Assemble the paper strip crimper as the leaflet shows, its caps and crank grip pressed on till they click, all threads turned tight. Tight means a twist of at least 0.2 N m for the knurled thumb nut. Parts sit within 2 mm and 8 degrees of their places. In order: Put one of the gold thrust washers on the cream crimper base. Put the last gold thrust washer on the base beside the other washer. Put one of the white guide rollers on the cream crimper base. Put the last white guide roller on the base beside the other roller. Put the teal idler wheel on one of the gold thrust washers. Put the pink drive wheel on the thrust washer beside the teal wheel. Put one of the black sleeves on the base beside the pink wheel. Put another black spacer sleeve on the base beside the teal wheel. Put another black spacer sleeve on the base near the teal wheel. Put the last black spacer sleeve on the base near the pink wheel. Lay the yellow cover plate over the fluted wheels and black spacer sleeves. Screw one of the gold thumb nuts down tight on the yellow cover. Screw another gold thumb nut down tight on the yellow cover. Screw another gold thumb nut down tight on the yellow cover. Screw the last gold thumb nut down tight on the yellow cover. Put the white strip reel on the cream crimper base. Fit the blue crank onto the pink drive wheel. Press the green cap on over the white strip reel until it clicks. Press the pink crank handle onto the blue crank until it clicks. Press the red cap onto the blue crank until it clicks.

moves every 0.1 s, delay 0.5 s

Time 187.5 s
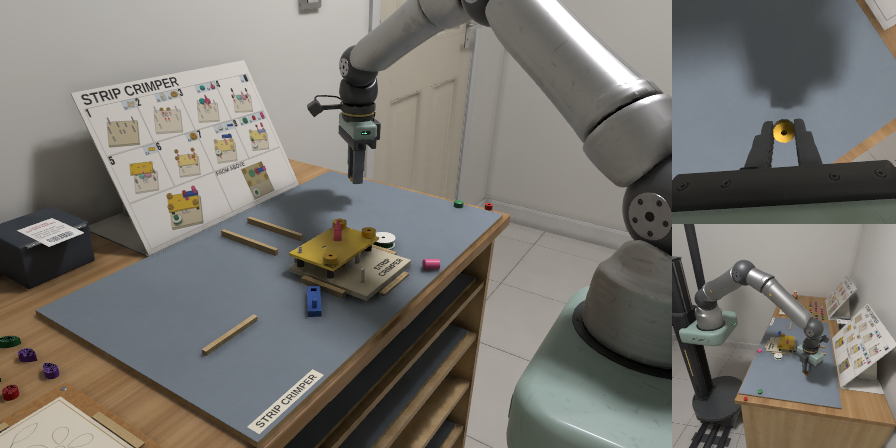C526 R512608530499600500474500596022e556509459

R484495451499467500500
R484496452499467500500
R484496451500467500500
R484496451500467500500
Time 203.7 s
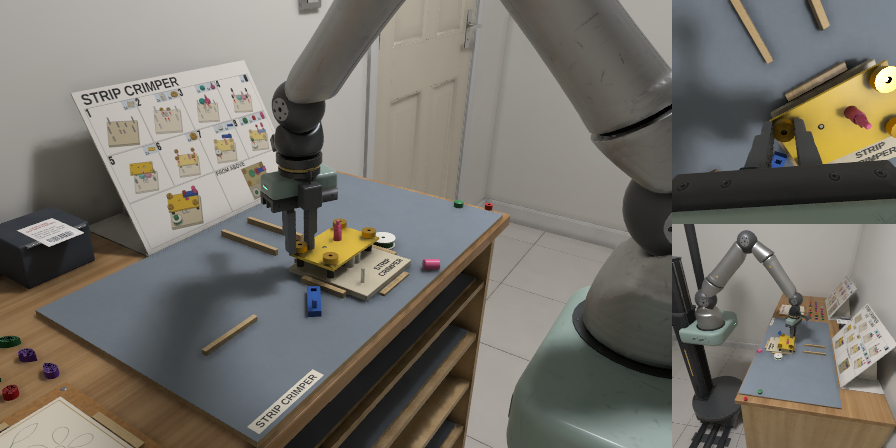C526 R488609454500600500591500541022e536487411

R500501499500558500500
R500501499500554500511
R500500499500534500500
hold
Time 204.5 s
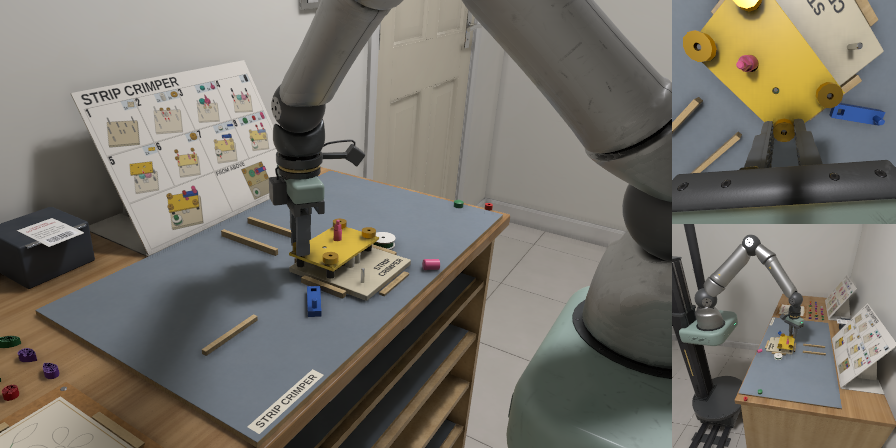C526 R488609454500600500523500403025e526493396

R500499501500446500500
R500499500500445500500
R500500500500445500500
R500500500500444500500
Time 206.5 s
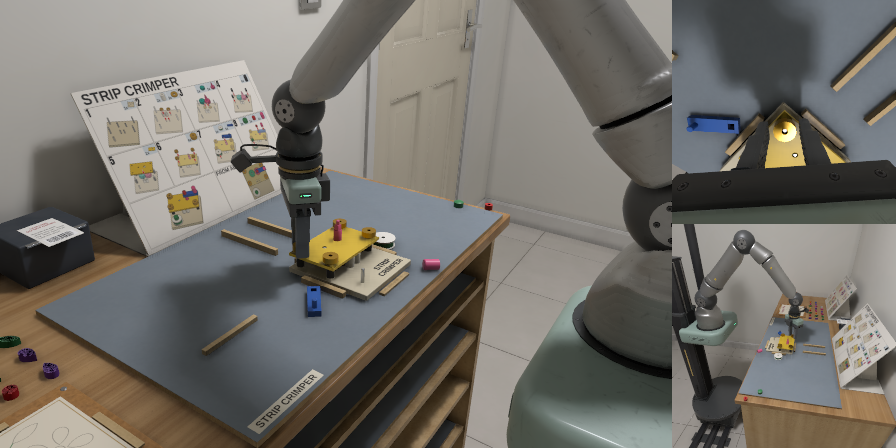C526 R488610454500600500469500595033e544487423

R500500500500445500500
R500500500500449500484
R500501500500468500500
hold
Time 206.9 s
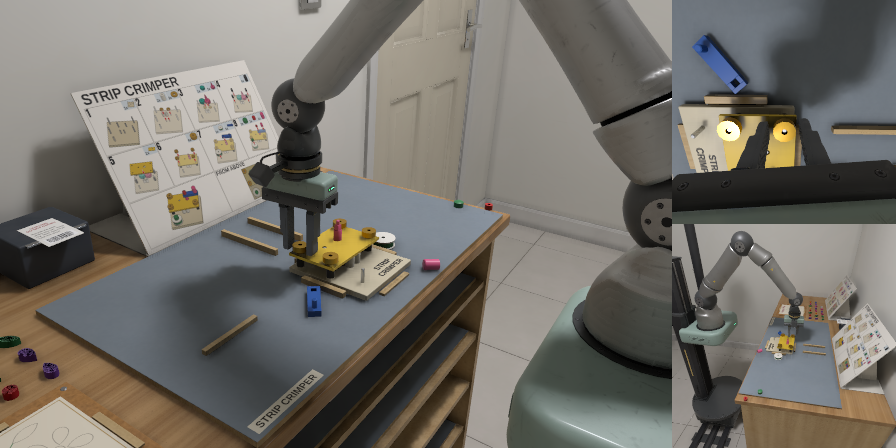C526 R488609454500600500408500539033e548488430

hold
hold
R500501500500500500490
hold
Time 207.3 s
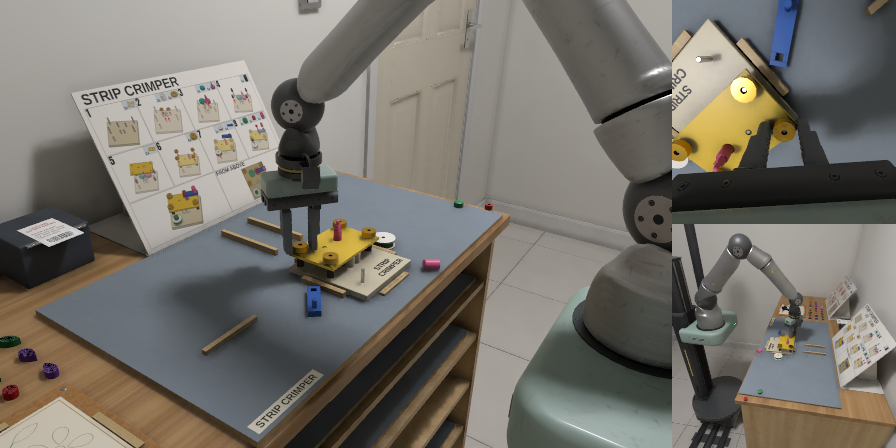C526 R488609454500600500409500458023e552490438

hold
R500501500500524500500
R500501500500548500500
R500501500500556500500
R500501500500556500500
R500501500500555500500
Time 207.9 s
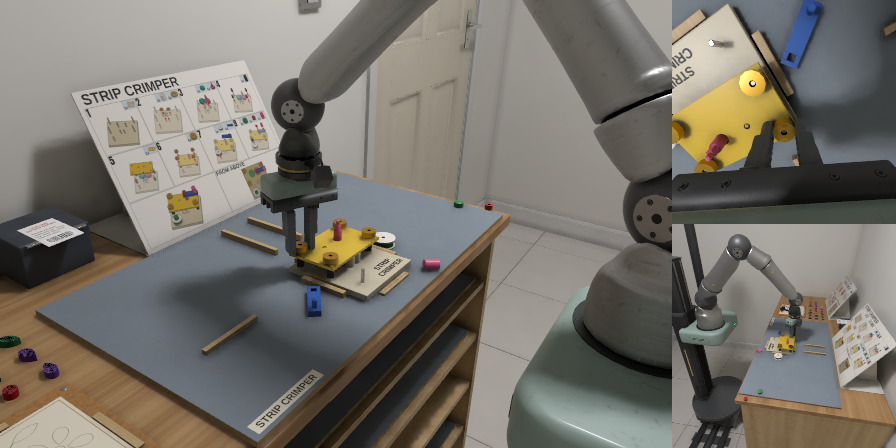C526 R488609454500600500414500449023e553490439

R501501500500555500500
R501501500500555500500
R501501500500555499500
R501501500500556499500e488499481
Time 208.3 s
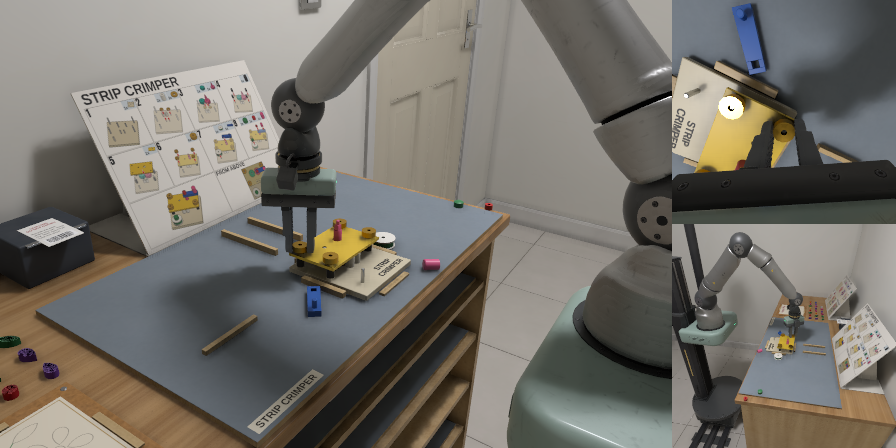C526 R488609454500600500400500504023e550489434

R501501500500556500500
R501501500500555500500
R501501500500555500500
R501501499500555499500
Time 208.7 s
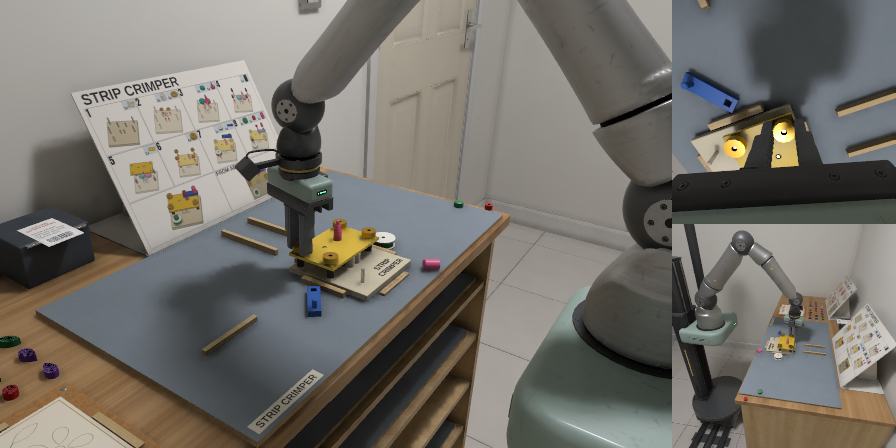C526 R487610454500600500445500584022e546487427

R501501499499553499500
R501501499500540500500
R501501499500526500500
R501501499500519500500
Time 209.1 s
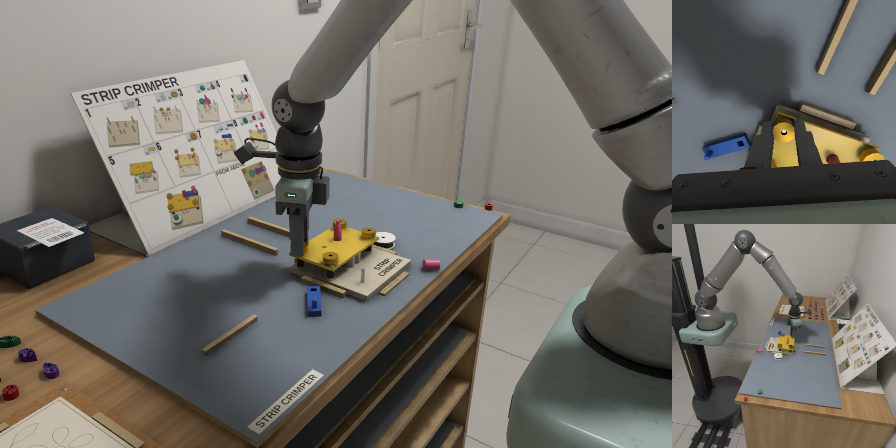C526 R487610454499600500527500596022e541487419

R501501499499518500500
R501501499499518500500
R501501499500520500500
R501501499500533500500
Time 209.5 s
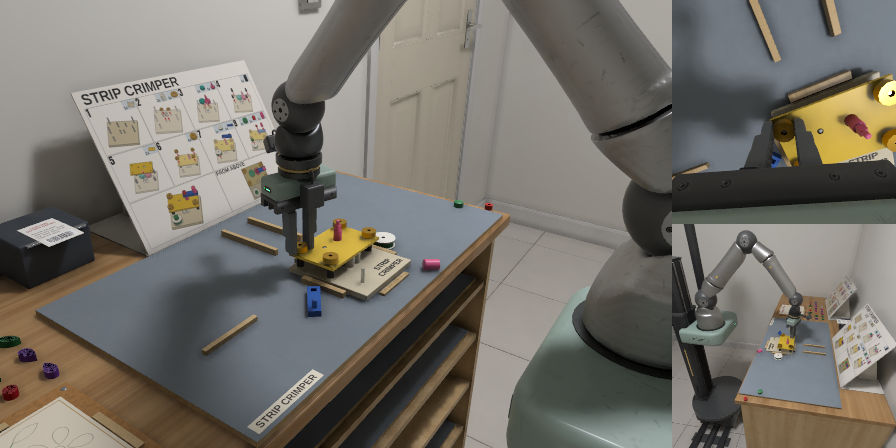C526 R487610454499600500582500558022e537487413

R501501499499548500500
R500501499499554500500
R500501499499555500500
R500501499500555500500
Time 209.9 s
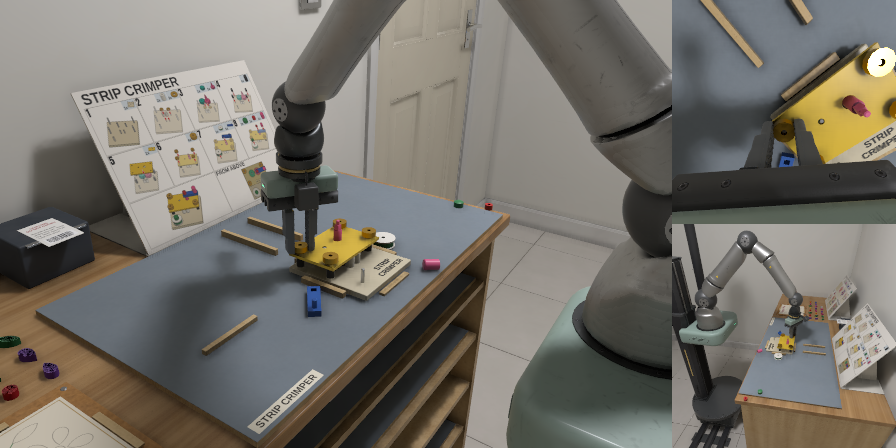C526 R488610454499600500595500532022e536488411

R500501499500553500500
R500501499500541500500
R500500500500493500500
hold
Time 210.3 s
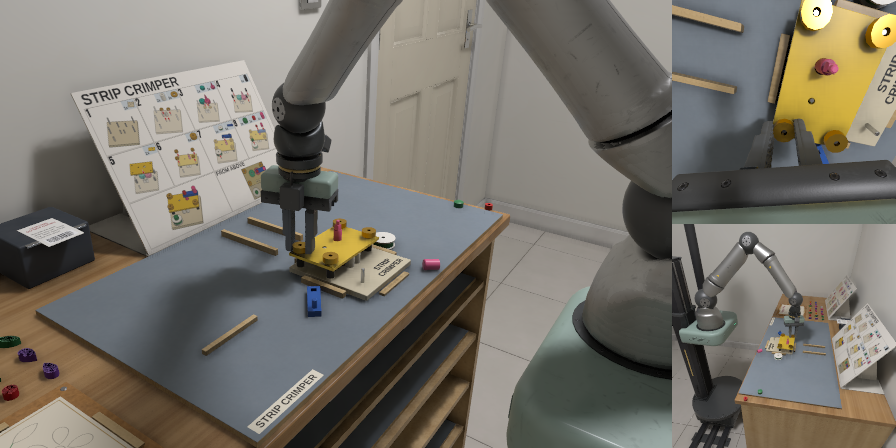C526 R488610454500600500592500462022e532489406

hold
hold
hold
R500500500500517500500
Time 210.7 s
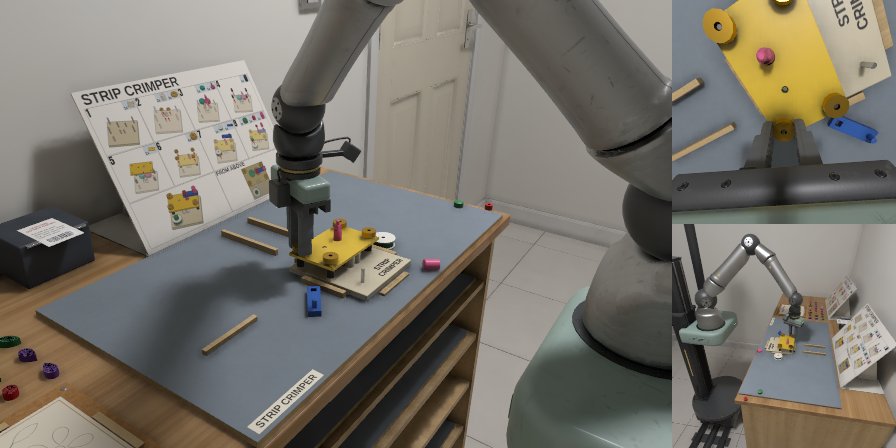C526 R488610454500600500552501415022e528491399

R500500500500536500500
R500500500500544500500
R500500500500484500500
R500500500500465500490
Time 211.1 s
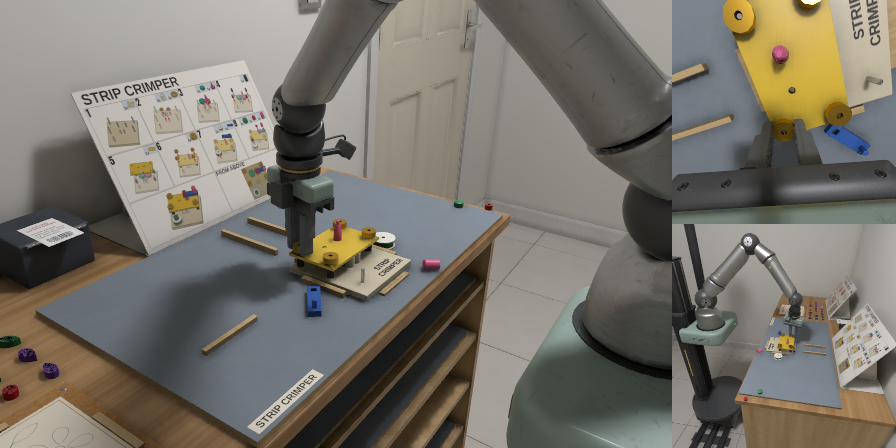C526 R488610454499600500566501425022e529491401

R500500500500487500490
R500500500500499500490
hold
R500500500500499500510
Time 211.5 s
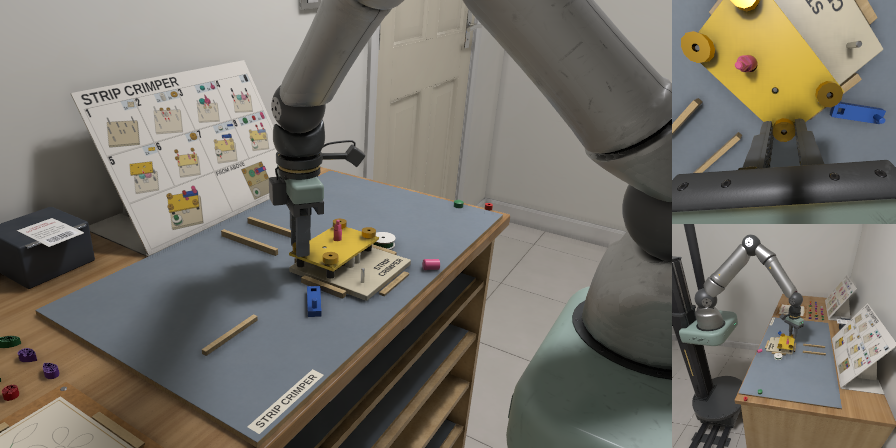C526 R488610454500600500534500406024e527492397

R500500500500499500509
hold
R500500500500500500500
R500496500
R500489500
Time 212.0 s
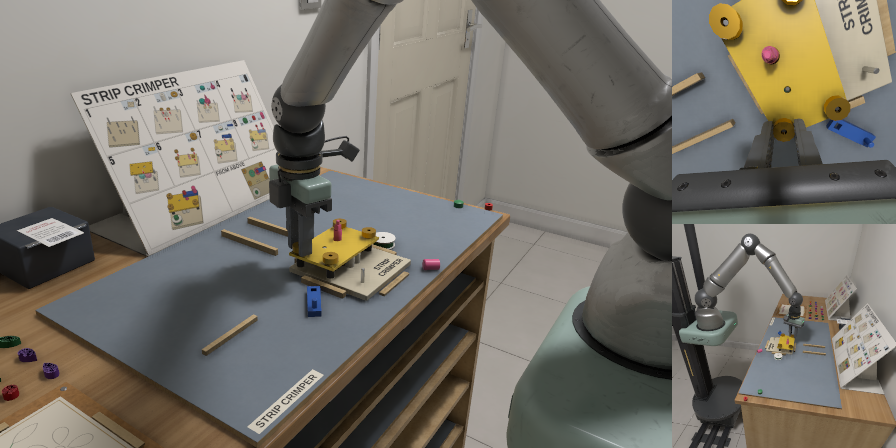C526 R488610454500600500557500418022e529491400

R501481500
R502475501500499500500
R510477507500497500500
R523486516500494500500
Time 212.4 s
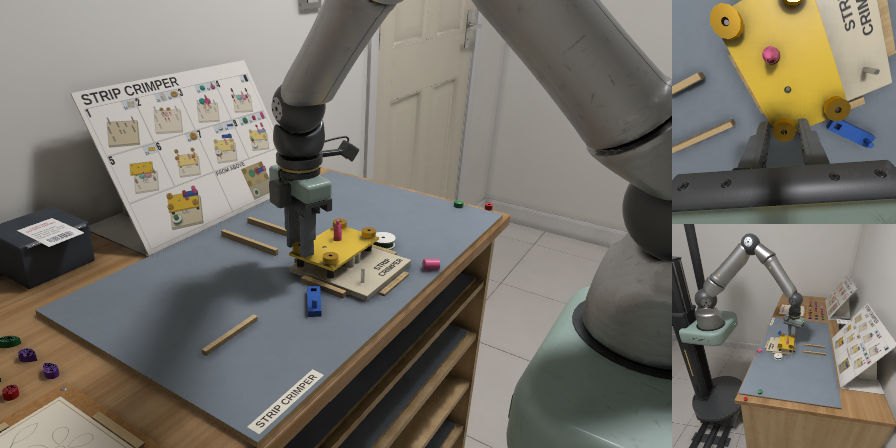C526 R488610454500600500557500418031e529491400

R534495523500492500529
R540500527500490500500
R542504529500490499500
R542507529500490499500
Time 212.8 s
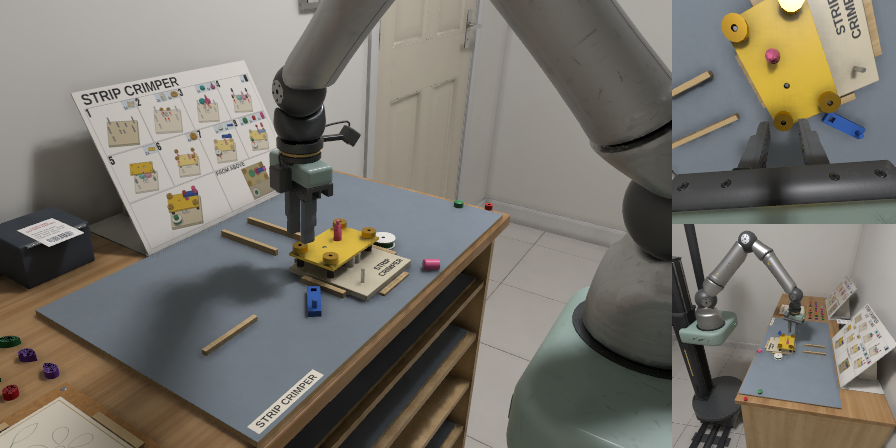C526 R488604454499600500558500418031e533487399

R540512527500490500500
R537520525500490500500
R528525519500492499500
R516525511500494500500
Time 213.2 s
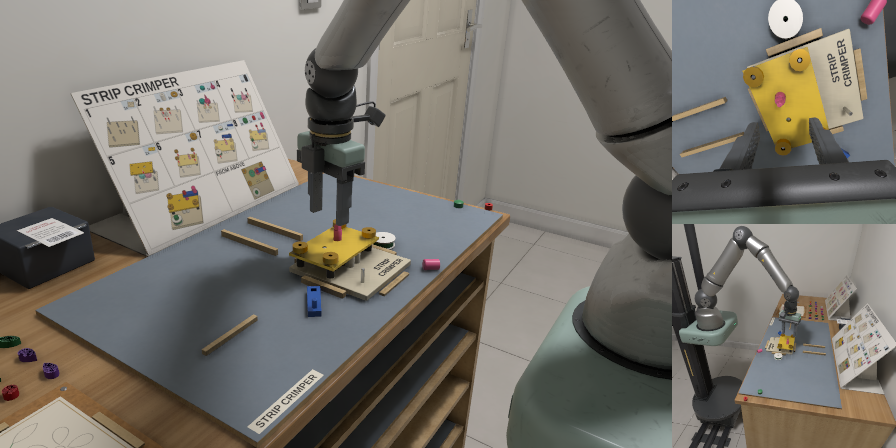C526 R501598464499600500567501426060e540483404

R507519505500496500500
R502511502500498500500
R500505500
hold
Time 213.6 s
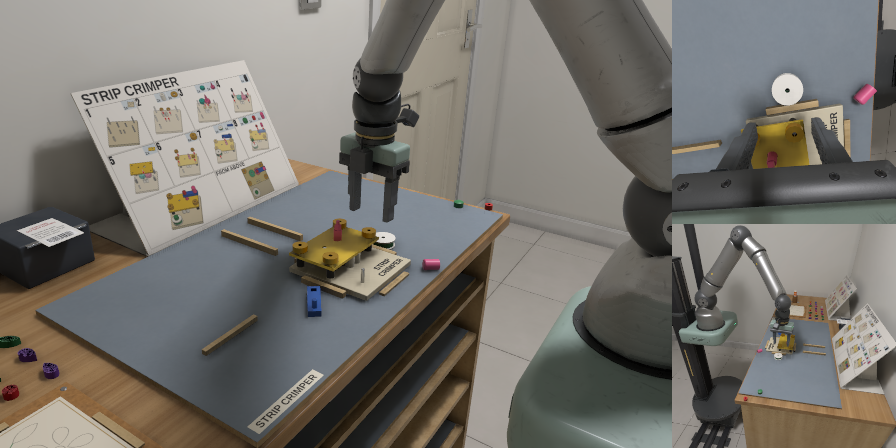C526 R519604476500600500578500437060e544483415

hold
hold
R500507500
R499514500
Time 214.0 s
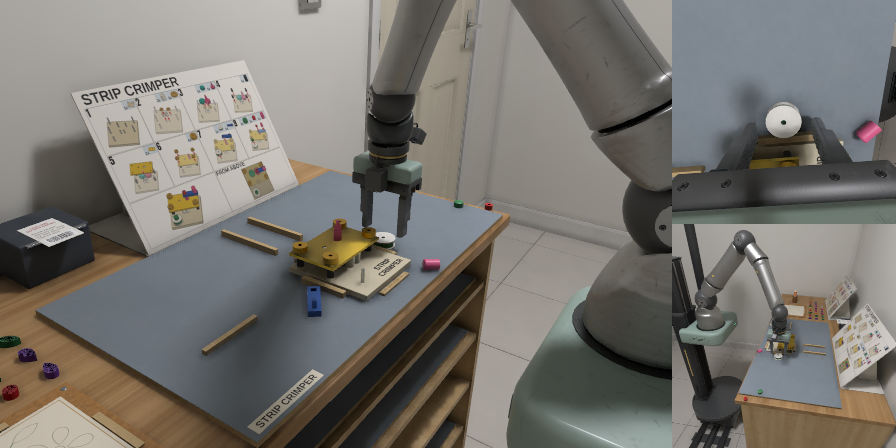C526 R523612479500600500582500442060e542487421

R499515500
R500512500501500500500
R501507500
R500502500500500500460
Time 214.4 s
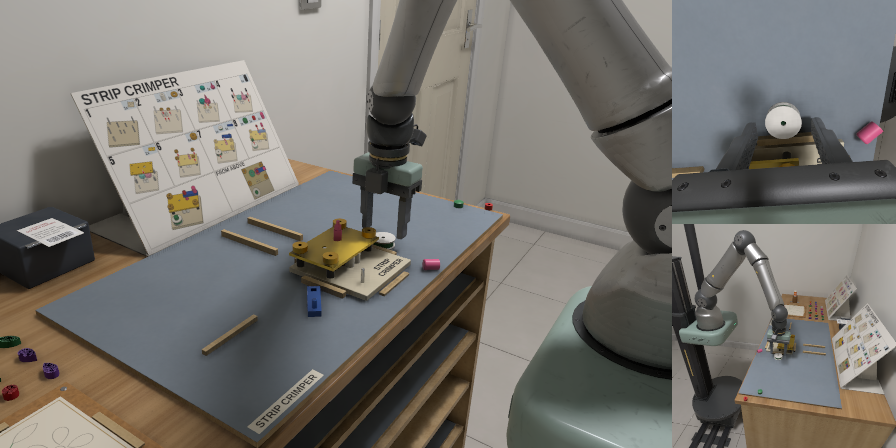C526 R523613479500600500582500443060e542487422

R500500500500500500460
R500500500500500500460
R500500500500500500490
R500499500500500500490
